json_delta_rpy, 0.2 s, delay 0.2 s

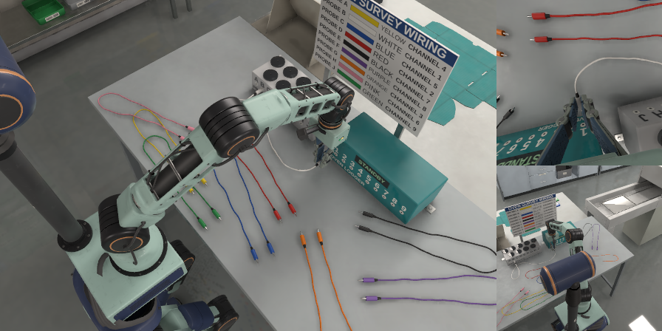R 599 -91 59, -1 0 -100, 0 100 0, 10. Base. Camera -9 -526 1134, 33 43 -84, 78 -63 -2

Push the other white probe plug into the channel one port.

{"arm": {"position": {"x": 0.5, "y": 0.6, "z": -0.3}, "grip": 0.00}}
